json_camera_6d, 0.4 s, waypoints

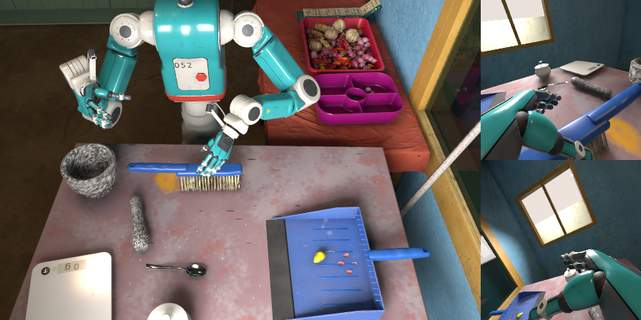R -247 -106 846, 94 31 -13, -30 64 -70, 63, tips 10 -8 81, 14 69 82, 3 70 83, -8 70 80, -19 69 68. L -95 1 1011, -69 50 52, 4 -69 72, 63, tips 10 8 81, 14 -69 82, 2 -70 83, -8 -70 80, -18 -67 68. Camera 860, -1 -65 -76
{"right": {"position": [-0.247, -0.106, 0.846], "rotation": [0.137, -0.702, -0.699, -0.303, 0.642, -0.704], "gripper": 0.063, "thumb": [0.010, -0.008, 0.081], "index": [0.014, 0.069, 0.082], "middle": [0.003, 0.070, 0.083], "ring": [-0.008, 0.070, 0.080], "little": [-0.019, 0.069, 0.068]}, "left": {"position": [-0.095, 0.001, 1.011], "rotation": [-0.723, -0.518, -0.457, 0.041, -0.692, 0.720], "gripper": 0.063, "thumb": [0.010, 0.008, 0.081], "index": [0.014, -0.069, 0.082], "middle": [0.002, -0.070, 0.083], "ring": [-0.008, -0.070, 0.080], "little": [-0.018, -0.067, 0.068]}}

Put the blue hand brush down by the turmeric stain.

{"right": {"position": [-0.247, -0.106, 0.846], "rotation": [0.137, -0.703, -0.698, -0.303, 0.641, -0.705], "gripper": 0.063, "thumb": [0.010, -0.008, 0.081], "index": [0.014, 0.069, 0.082], "middle": [0.003, 0.070, 0.083], "ring": [-0.008, 0.070, 0.080], "little": [-0.019, 0.069, 0.068]}, "left": {"position": [-0.079, -0.032, 0.973], "rotation": [-0.723, -0.519, -0.457, 0.041, -0.692, 0.721], "gripper": 0.063, "thumb": [0.010, 0.009, 0.081], "index": [0.013, -0.069, 0.082], "middle": [0.002, -0.070, 0.083], "ring": [-0.009, -0.070, 0.080], "little": [-0.019, -0.068, 0.068]}}
